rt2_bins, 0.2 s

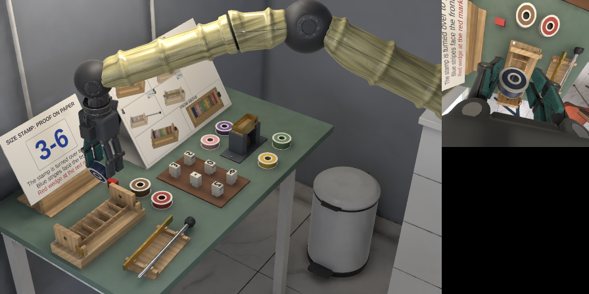R 998 -327 173, 0 0 -100, -80 60 0, 55. Camera 754 986 1153, -2 -81 -58, -100 3 0

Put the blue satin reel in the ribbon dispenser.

0 150 161 121 147 113 126 152
